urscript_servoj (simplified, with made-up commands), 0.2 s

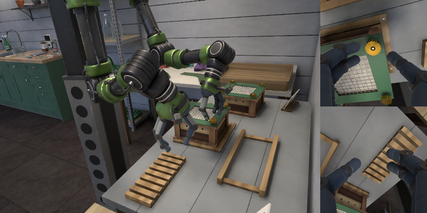R joints 39 -4 120 37 -97 124, 405 -400 200, 0 1 -100, -88 -48 0, 39, tips 0 -29 145, 12 28 146, -12 28 146. L joints -33 19 83 38 -100 98, 473 -103 148, 2 3 -100, -53 -84 -4, 42, tips 0 30 146, 12 -29 146, -12 -29 146. Torso joints 788. Base. Camera 564 -938 565, -31 86 -40, 95 30 -10
right: servoj([0.6863, -0.0650, 2.1029, 0.6505, -1.6990, 2.1572])
right: rq_move(176)
right: set_thumb([0.000, -0.029, 0.145])
right: set_index([0.012, 0.028, 0.146])
right: set_middle([-0.012, 0.028, 0.146])
left: servoj([-0.5683, 0.3388, 1.4467, 0.6687, -1.7367, 1.7056])
left: rq_move(171)
left: set_thumb([0.000, 0.030, 0.146])
left: set_index([0.012, -0.029, 0.146])
left: set_middle([-0.012, -0.029, 0.146])
set_torso([0.788])
set_base([0.000, 0.000, 0.0000])

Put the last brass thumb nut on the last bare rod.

right: servoj([0.6854, -0.0652, 2.1034, 0.6500, -1.6987, 2.1579])
right: rq_move(175)
left: servoj([-0.5284, 0.3228, 1.5172, 0.6808, -1.7591, 1.6538])
left: set_middle([-0.012, -0.028, 0.146])
set_base([0.000, 0.000, -0.0001])
